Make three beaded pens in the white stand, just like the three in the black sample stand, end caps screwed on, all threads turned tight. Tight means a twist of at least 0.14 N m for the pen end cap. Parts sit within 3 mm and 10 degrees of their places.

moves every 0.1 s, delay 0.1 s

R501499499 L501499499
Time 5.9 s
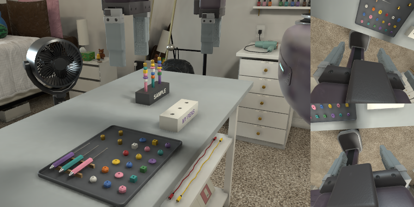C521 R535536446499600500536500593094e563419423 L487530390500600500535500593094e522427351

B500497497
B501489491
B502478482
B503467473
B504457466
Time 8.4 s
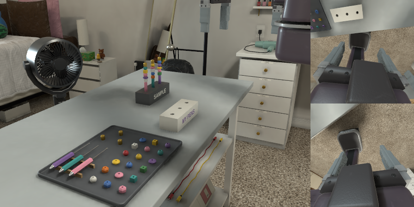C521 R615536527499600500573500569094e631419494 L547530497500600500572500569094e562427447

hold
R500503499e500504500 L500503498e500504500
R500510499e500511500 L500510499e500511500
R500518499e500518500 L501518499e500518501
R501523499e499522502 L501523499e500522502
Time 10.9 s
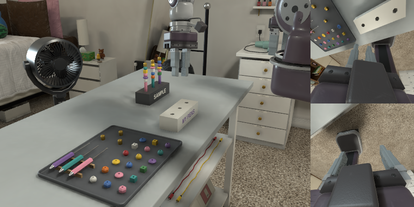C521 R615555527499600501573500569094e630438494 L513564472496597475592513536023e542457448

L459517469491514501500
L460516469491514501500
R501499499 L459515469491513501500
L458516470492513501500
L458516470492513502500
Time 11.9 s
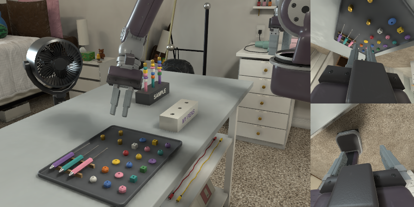C521 R615555527500600501573500569094e631438494 L467583440478584451597515483023e516480443

L458515471491514501500
L459515471491514501500
L461514473492513502500
L465513476493512502500
L473509482495509501500
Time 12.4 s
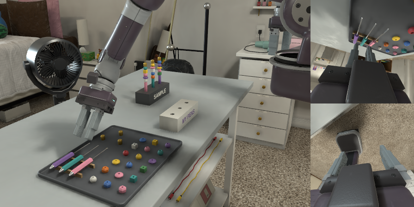C521 R614555527500600501573500569094e631438494 L445592424466576445590511458023e507495436

L483505489496506501500
L492502495
hold
hold
hold
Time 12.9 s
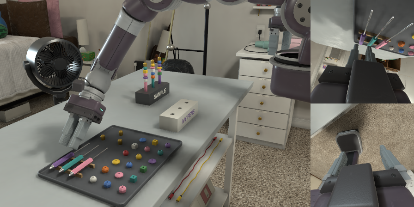C521 R615555527500600501573500569094e631438494 L441593421462574444588510453023e505499435

hold
hold
L501498500
hold
L502498499
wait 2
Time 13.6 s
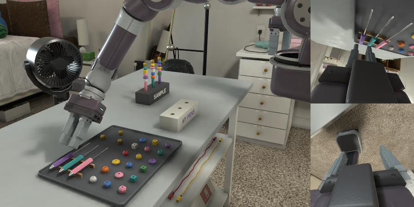C521 R614555527500600501573500569094e631438494 L441593421462574444588510453023e505499435

hold
L497505499500501500496
L494510498
L495510497
L497509498
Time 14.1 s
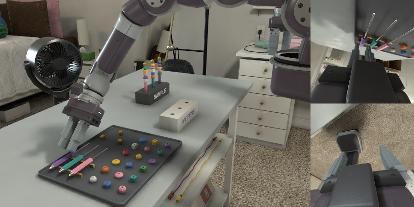C521 R614555527500600501573500569094e631438494 L439596421462574445588510453019e504503434

L499508499
L500507499
L500507499
L501506499
L501503500
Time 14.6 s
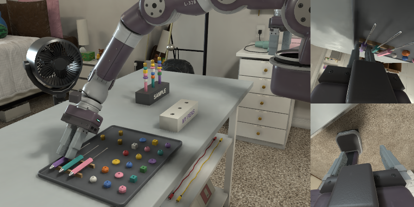C521 R614555527500600501573500569094e631438494 L438601420462574445588510453019e504508434

hold
L501499500
L501499499500500501481
hold
hold
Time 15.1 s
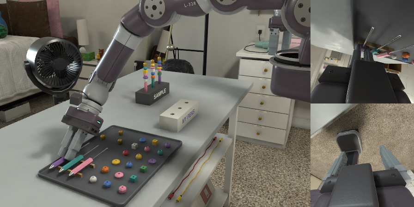C521 R614555527500600501573500569094e631438494 L438602420461574445587510453012e504508434

hold
L501497500
L503488502501500500500
L506479505503500499500
L517478514508500496500
L527481524512500493500
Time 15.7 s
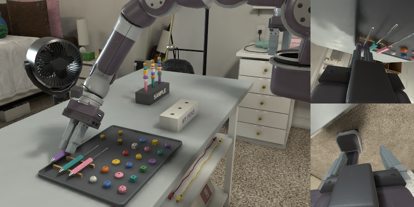C521 R614555527500600501573500569094e631438494 L441595424462578450587512453012e505498434

L533483529515499491500
L535483531516499490500
L534484531516500490500
L534484532517500490500
L535484532517500490500
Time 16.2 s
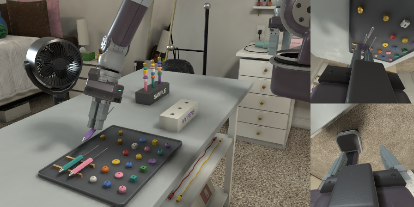C521 R615555527500600501573500569094e631438494 L459586441476594474589510456012e512478435

L536485532517500490500
L536487533517500490500
L536489534517500490500
L536492535517500490500
L536495535517500490500
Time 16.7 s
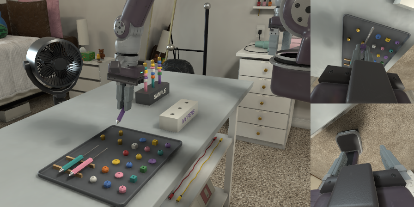C521 R615555527500600501573500569094e631438494 L479580459493600504591508458012e519467435

L537498534518500490500
L537499535518500491500
L537499535518500491500
L537498535517500490500
L537498536518500490500
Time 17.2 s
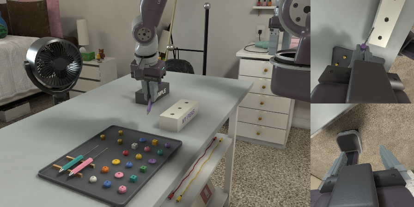C521 R615555527500600501573500569094e631438494 L499580478510594533592505461012e523466437

L537498535518500491500
L536498535518500491500e505510508
L536497534517500491500e503512511
L534497532517500492500
L531497529516500493500
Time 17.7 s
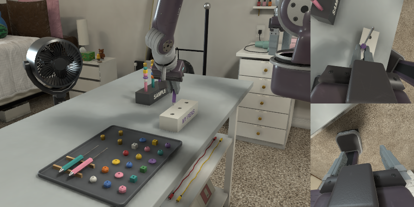C521 R615555527500600501573500569094e631438494 L519579496524577560592501461012e527472442

L523497521512500494500
L515498513508500496500
L507499506504500498500
L503499502
L501499500
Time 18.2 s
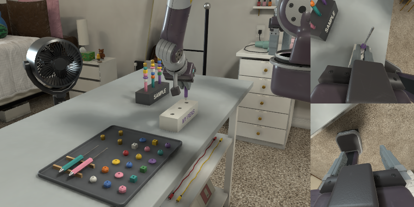C521 R615555527500600501573500569094e631438494 L526579503528567568592500461012e528476445

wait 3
L501500499
L502502498
L502504497
L502504497500499500500
L501504498
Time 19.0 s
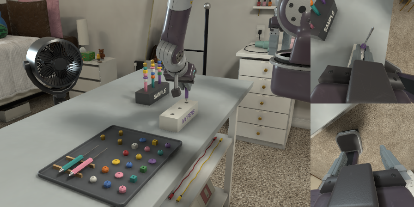C521 R615555527500600501573500569094e631438494 L526580502528567569592500462012e528477445

L501504499
L501505499
L500505499
L500504499
L501504499
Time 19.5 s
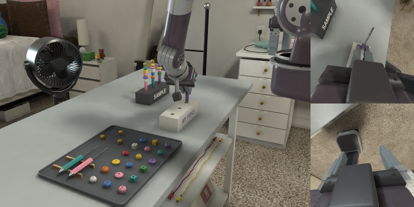C521 R615555527500600501573500569094e631438494 L526583502528567569593500462012e528480446

L501505499
L500505499
L500504499
L501504499
L501504499
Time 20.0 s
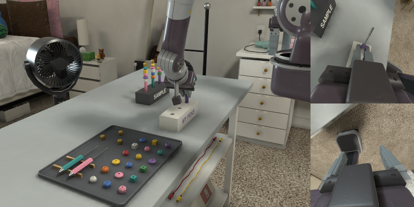C521 R615555527500600501573500569094e631438494 L526586502528567569593500462012e527482446

L501505499
L500505499
L500504499
L501504499
L501505499
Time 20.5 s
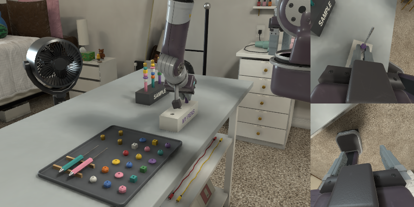C521 R615555527500600501573500569094e631438494 L526589502528567569593500462012e526485447

L501505499
L500504499
L500503499
hold
hold
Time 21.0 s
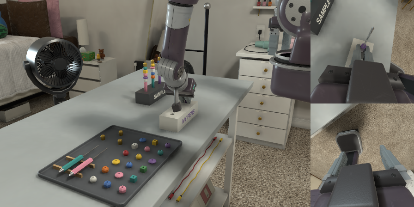C521 R615555527500600501573500569094e631438494 L526592502528567569593500462012e526487447

L501500499500500500511
hold
hold
hold
L500499498
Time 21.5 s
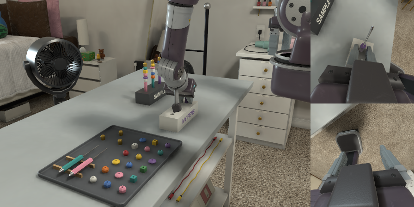C521 R615555527500600501573500569094e631438494 L526592502528567569593500462023e526487447

L496495489
L491491480499500500500
L483491473494500503500
L476495469488500507500
L471498468485500508500
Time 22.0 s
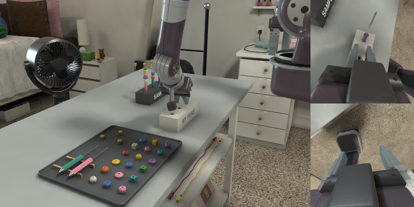C521 R615555527500600501573500569094e631438494 L519589491524574563593501462023e523481441

L469499469484501508500
L469499468483501509500
L469499467482500509500
L468498467482500509500
L468498467483500509500
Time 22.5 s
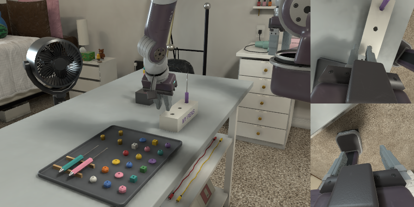C521 R615555527500600501573500569094e631438494 L502589474512592537592504461023e520472436

L468498467483500510500
L469498467483500510500
L468498467483500509500
L468498467482500509500
L468500466482500510500
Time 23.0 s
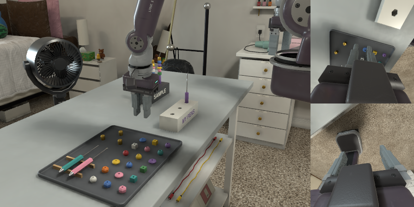C521 R615555527500600501573500569094e631438494 L484588456496600507591506459023e516470435

L468501466483500510500
L468501467483500510500
L468502468482500510500
L467503467482500511500
L467504468483500511500
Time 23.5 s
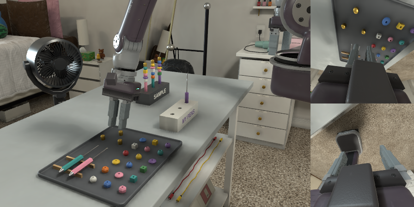C521 R615555527500600501573500569094e631438494 L467590438479595477589509456023e512476435

L468505468483500510500
L469504468483500510500
L471504470483500510500
L474503474485500509500
L480502480489500507500
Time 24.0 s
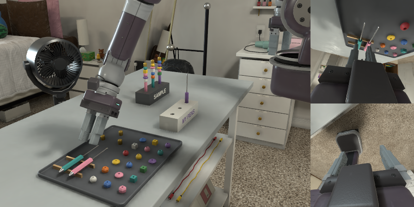C521 R614555527500600501573500569094e631438494 L450593422465580450588509454023e507490434

L487500487492501505500
L494499493
L499499498499500502500
hold
hold
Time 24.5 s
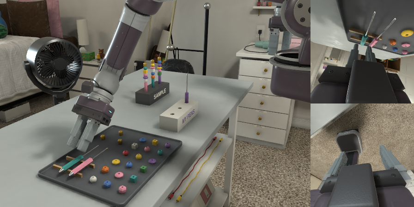C521 R615555527500600501573500569094e631438494 L447593419462574445587510453023e506494434

L498505496499500500500
L496512493
L497513495
L500510498
L501509499
